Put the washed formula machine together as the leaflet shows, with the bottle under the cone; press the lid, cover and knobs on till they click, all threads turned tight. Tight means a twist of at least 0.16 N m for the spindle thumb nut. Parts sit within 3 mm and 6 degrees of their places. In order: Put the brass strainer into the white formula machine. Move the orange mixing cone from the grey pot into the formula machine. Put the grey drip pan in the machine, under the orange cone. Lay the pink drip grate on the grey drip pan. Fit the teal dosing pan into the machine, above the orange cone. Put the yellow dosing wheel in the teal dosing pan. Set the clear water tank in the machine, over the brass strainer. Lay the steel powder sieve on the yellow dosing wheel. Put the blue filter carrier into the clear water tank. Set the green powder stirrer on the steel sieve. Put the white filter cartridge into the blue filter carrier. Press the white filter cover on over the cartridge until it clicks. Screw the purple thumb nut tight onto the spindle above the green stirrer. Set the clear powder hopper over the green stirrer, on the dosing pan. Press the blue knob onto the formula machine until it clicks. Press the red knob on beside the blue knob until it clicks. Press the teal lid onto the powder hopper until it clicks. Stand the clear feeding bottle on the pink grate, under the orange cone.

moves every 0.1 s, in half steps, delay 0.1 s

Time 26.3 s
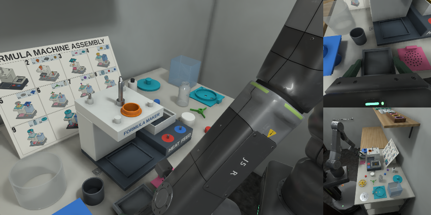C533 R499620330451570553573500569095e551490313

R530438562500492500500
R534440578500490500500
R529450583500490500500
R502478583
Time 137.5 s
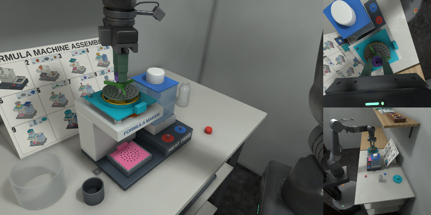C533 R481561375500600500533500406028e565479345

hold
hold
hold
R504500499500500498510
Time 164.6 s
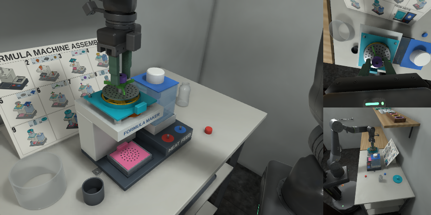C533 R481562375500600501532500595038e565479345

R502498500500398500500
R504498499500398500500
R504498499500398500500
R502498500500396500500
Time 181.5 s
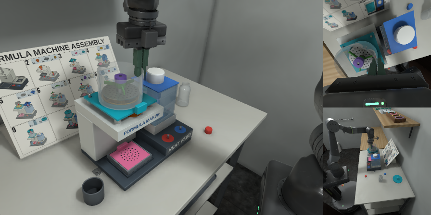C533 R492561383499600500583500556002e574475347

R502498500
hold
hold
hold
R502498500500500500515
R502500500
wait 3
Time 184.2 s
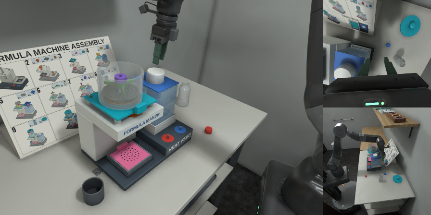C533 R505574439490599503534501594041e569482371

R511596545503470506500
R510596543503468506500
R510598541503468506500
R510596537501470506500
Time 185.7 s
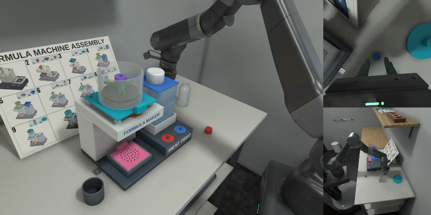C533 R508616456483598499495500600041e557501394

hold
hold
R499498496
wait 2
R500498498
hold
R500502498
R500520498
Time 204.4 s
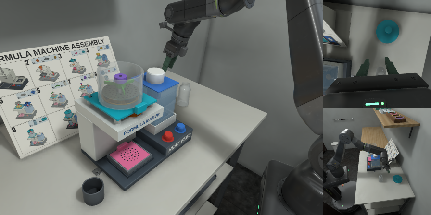C533 R513593472477597513551500586045e566493392

R445540581497520492500
R445540575495520495500
R452542568495518495500
R468544545
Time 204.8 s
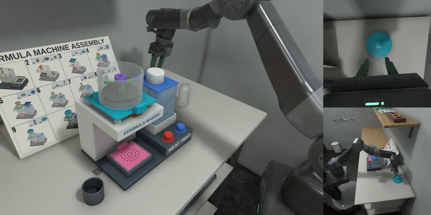C533 R502602490485598512564500577045e554515406

R483540521502504500500
R495522505
hold
hold
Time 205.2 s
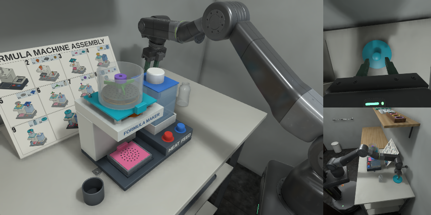C533 R497610497488599512568500574045e549528412

R500498498
R500498498
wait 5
R501496496
hold
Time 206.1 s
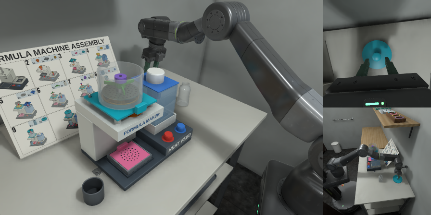C533 R497611497487598512568500574045e549528412

hold
hold
R498516498
R498532498
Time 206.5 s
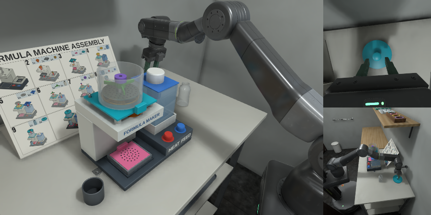C533 R497611497487598512568500574045e549527412

R498544498
R498546498
R498542498
R498528500500500500474
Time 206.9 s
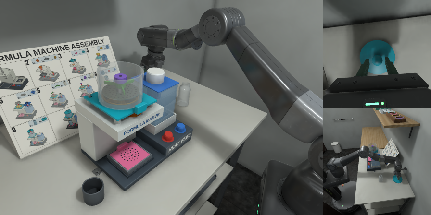C533 R496621497487598512568500574045e547532413

R500514498
R500504498
hold
hold
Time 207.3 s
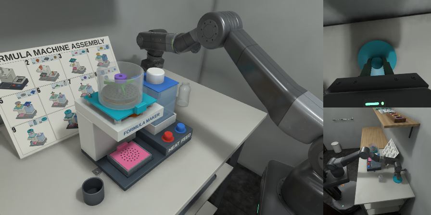C533 R496624497487599512568500574030e546534414

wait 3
R503474493
R504450485
R510432462
R517426439
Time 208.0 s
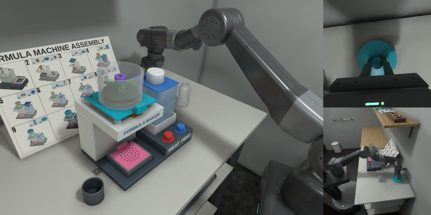C533 R496619496487598512568500574030e547531413

R521422424
R521426422
R521428422
R520428420498498500500
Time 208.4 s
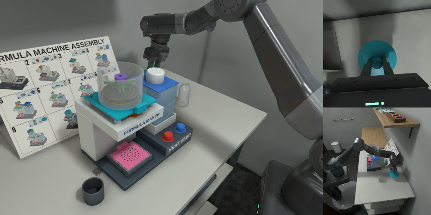C533 R500603481487598512568500574030e553510401

R518428420
R516428419
R512428419
R510426420
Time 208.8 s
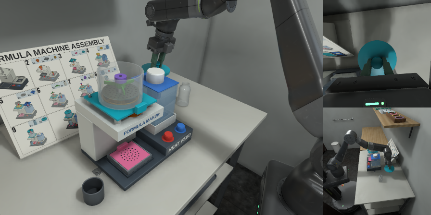C533 R503588464487598512567500574030e560494387

R508426420
R506426420
R502428419
R498430417
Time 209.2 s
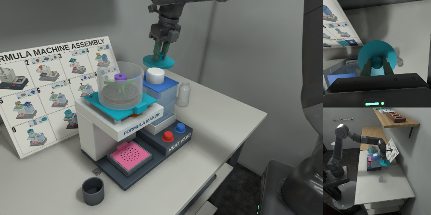C533 R505572447487598512567500574030e569483373

R493436414
R489442411
R482446408500498500500
R478452406
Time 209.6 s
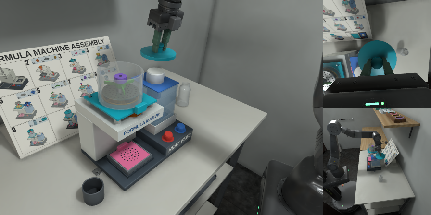C533 R503558429487598512567500574030e576476361

R474460405
R470466405
R463472404
R459476405
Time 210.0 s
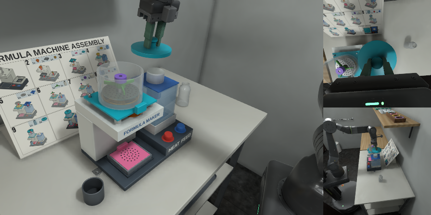C533 R497549408487598512567500575030e581473351

R455484406
R454488406
R454494410
R460502421498498500500
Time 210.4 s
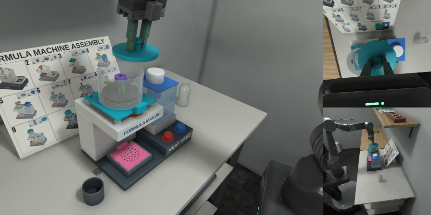C533 R487545387487598512567500575030e579473345

R474518447
R488528475
R497522492
R502510498
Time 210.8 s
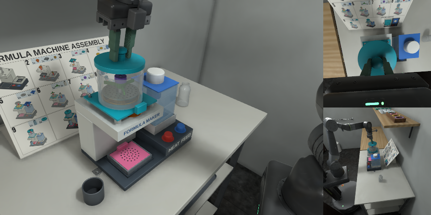C533 R480549375487599511566500575030e575475342

hold
hold
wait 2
R502498502
R505498503
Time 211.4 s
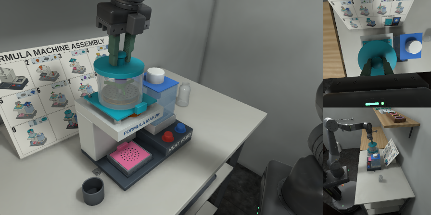C533 R480550375487599511566500575030e575475342

hold
hold
hold
R502506500502500498500
R504516499501502496500
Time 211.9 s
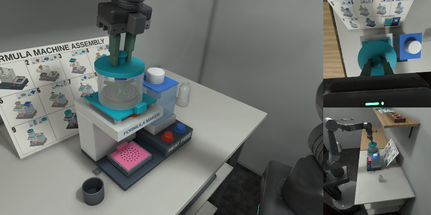C533 R480550375487599511566500575030e575475343

R502518500
R502516500
R502516500
R502520500
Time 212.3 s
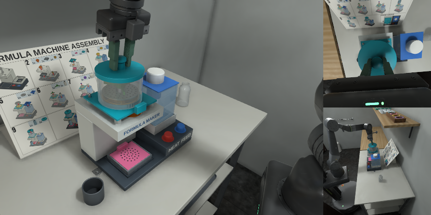C533 R480553375489599512567499575030e573475343

R502526500
R500530502
hold
hold
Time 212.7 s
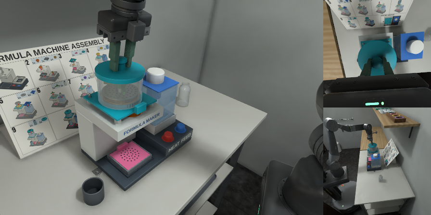C533 R481554375487598512567499575030e573475343

R502516500500500498500
R502502500500500500514
R502498500
hold
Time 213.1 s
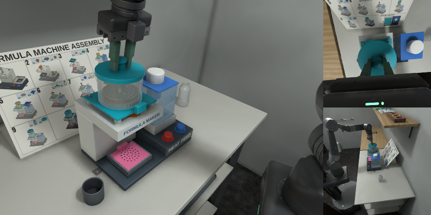C533 R481554375487598512567500575030e574475342

hold
hold
hold
hold
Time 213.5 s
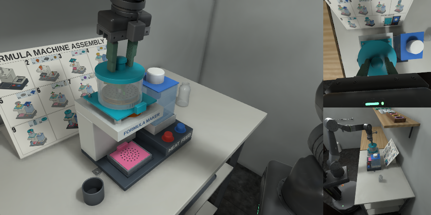C533 R480554375488598512567499575044e574475342

hold
R504474499
R506450501500500502528
R516440512503500508500
R528444528506498513500
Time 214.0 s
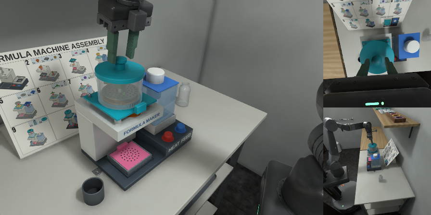C533 R481547376486598512567500575044e576474342

R544462552511498521500
R553490573514498528500
R559516580516496528500
R561534580520496523500
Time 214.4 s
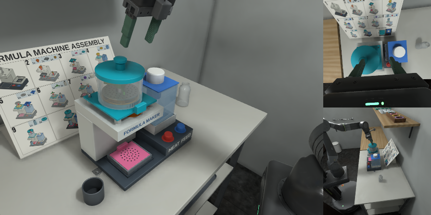C533 R491542388470593520565505576072e590470342

R560542576521498521500
R560544576521498519500
R560544578521498517500
R558546578520498515500
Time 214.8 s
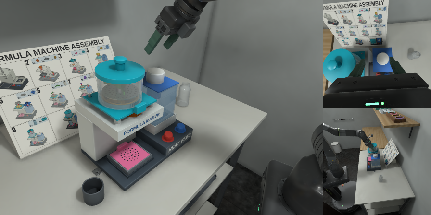C533 R504551405455583533562503578072e602469341

R558548576520498515500
R557552572518500513500
R557558570514504514500
R553562569512506514500
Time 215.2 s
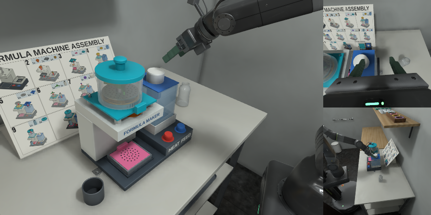C533 R516562421446573543562499579072e604469342

R551566567506510515500
R550570563502512516500
R552572563502512516500
R552570563506510515500
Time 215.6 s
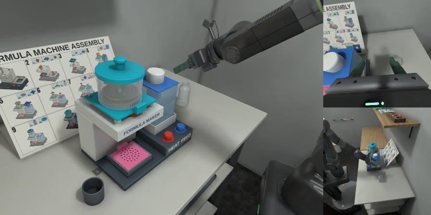C533 R527577435442564550567503574072e596470352

R550570563512506512500
R550572561515500508500
R543570558515496506500
R534568552513498506500
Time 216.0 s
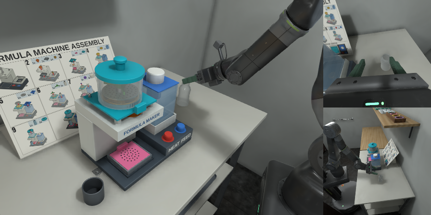C533 R538593449438555556568502573072e585477373

R516558536509500505500
R499542522504500501500
R493522509
hold
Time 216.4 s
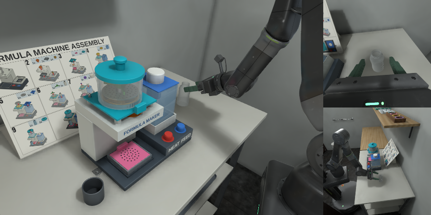C533 R541604456436550558568500574072e579487391

R500500498
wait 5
R499498496
hold
R499498496
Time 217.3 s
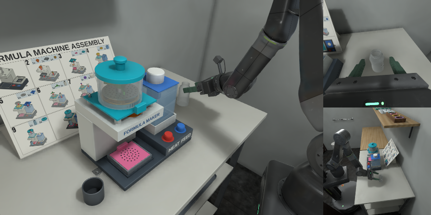C533 R540605456436550559568500574072e578488392

hold
hold
R492520503
R483540511
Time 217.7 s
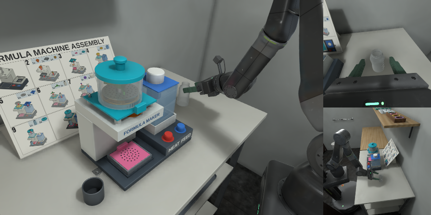C533 R540605456436550559568500574072e578488392

R476554518
R477554520
R480544515
R487532510500500500472
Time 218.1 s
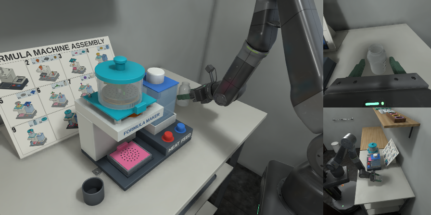C533 R535617460436550558568500574072e571497400

R495516505
R498504500
hold
hold
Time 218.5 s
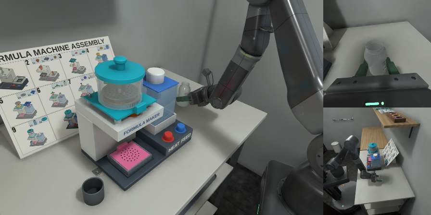C533 R534620462436550558568500574049e568502404

hold
R500498498500500500495
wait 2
R502498498
hold
R503486493
R502464488
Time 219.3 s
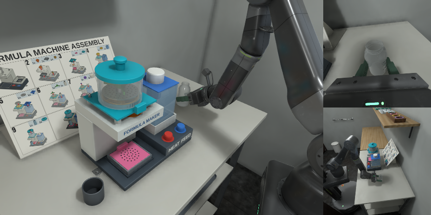C533 R534620461436550558568500574048e568502403

R507452465502502500500
R512456429502506498500
R514462407502508498500
R517466398501508496500
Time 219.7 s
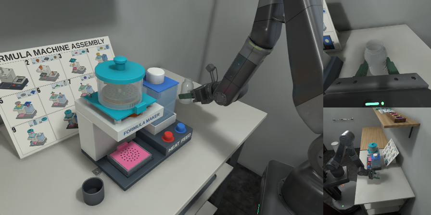C533 R535611451439550561570499572048e570493394

R515468397
R511470395501502496500
R506470394503500495500
R498468395504496497500
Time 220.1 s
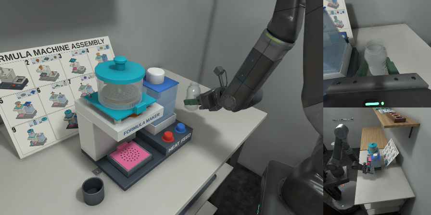C533 R538604429442551563572496569048e569484375

R490470394504492499500
R482476393504490499500
R474482395504488499500
R464488396504486499500
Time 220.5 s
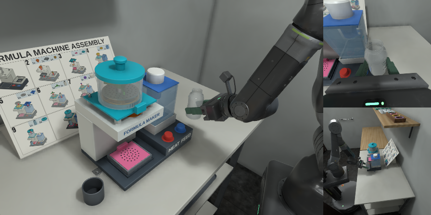C533 R535598406439550562568493573048e571477356

R456496397502486500500
R450500398500488500500
R445502403498492502500
R438506408
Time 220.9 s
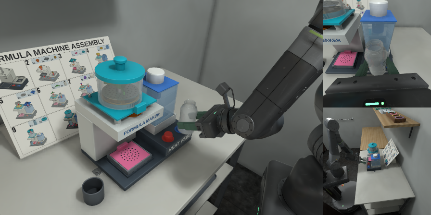C533 R526597384434549557562491578048e572476341

R434510411496498503500
R430512413492502503500
R431514417491506505500
R432518423491508505500
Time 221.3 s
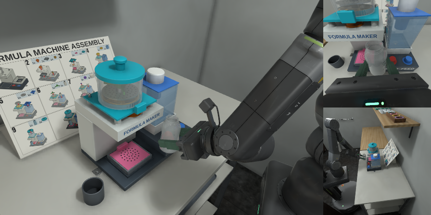C533 R512600365434549557563496578048e568477330

R433526457492508503500
R435536510
R440540545
R445532551
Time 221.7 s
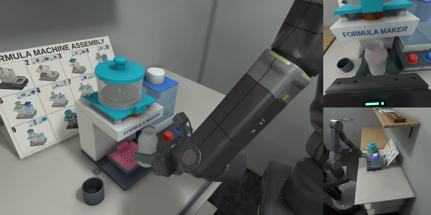C533 R497606360436550558567500575048e557483326

R454518543
R463508536
R475502524
R488500512
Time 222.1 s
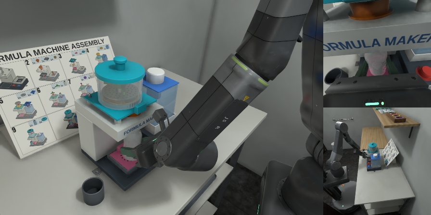C533 R487610369435550557566500575048e548489331

hold
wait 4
R502498502
R505498503
hold
